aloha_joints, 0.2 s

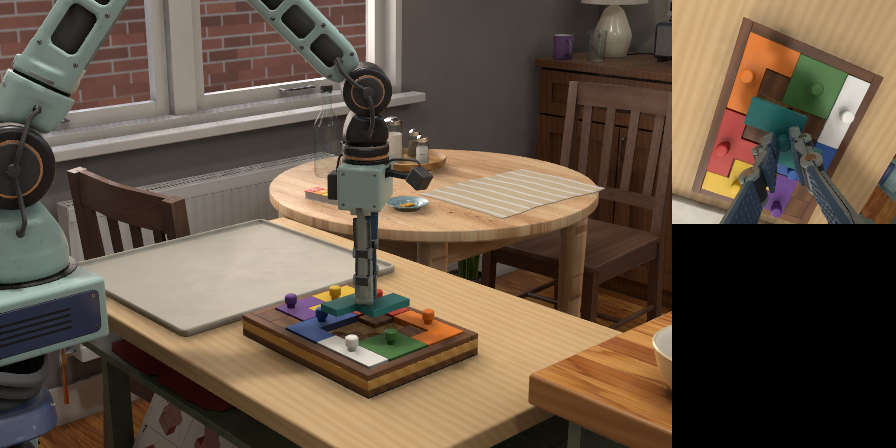R joints 14 29 -17 108 11 44 16, 439 -220 95, -1 0 -100, -80 -60 1, 16. Torso joints 380. Base. Camera -434 -1195 578, 62 73 -29, 76 -65 -1
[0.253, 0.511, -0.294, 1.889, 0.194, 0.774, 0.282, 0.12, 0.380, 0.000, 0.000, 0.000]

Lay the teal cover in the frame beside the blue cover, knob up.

[0.258, 0.532, -0.287, 1.894, 0.203, 0.749, 0.275, 0.09, 0.380, 0.000, 0.000, 0.000]
